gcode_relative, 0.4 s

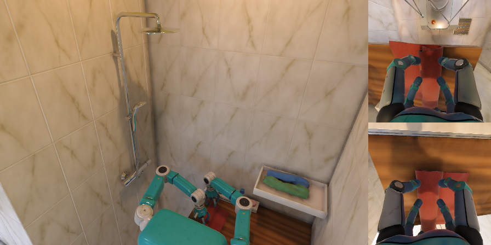R 488 14 66, 1 -15 -99, -70 -70 10, 50, tips 0 -32 123, 32 0 123, 0 31 123, -31 0 123. L 310 16 66, 0 -16 -99, -70 70 -12, 50, tips 0 31 123, 32 0 123, 0 -32 123, -31 0 123. Base. Camera -615 -357 1357, 77 42 -49, 47 -88 0

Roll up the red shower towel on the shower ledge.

T1 G91 G1 X-0.6 Y5.0 Z-11.6 A0.0 B0.0 C0.0 S49.9
T2 G91 G1 X0.5 Y4.8 Z-11.4 A0.0 B0.0 C0.0 S50.5
